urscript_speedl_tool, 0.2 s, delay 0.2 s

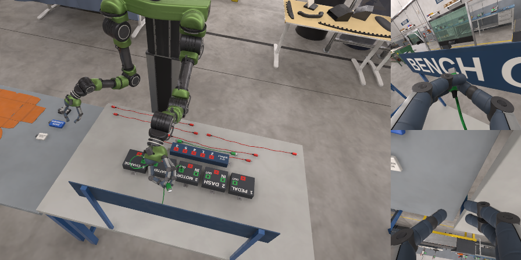R -664 1096 918, -12 81 -57, 98 19 6, 27, tips 0 -23 146, 12 21 147, -12 21 146. L -44 764 364, 41 25 -88, -86 42 -28, 0, tips 0 9 143, 12 6 140, -12 -15 147. Base. Camera 1203, 6 78 63, 100 -8 0

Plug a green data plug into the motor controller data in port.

speedl(in_tool([0.000, 0.000, 0.000, 0.00, 0.00, 0.00]), a=5) # right
rq_move(201) # right
set_thumb([0.000, 0.000, 0.000]) # right
set_index([0.000, 0.000, 0.000]) # right
set_middle([0.000, 0.000, 0.000]) # right
speedl(in_tool([0.002, 0.007, 0.000, -0.01, 0.01, 0.01]), a=5) # left
rq_move(255) # left
set_thumb([0.000, 0.008, 0.009]) # left
set_index([0.000, -0.009, 0.006]) # left
set_middle([0.000, -0.005, 0.005]) # left
set_base([0.000, 0.000, 0.00])
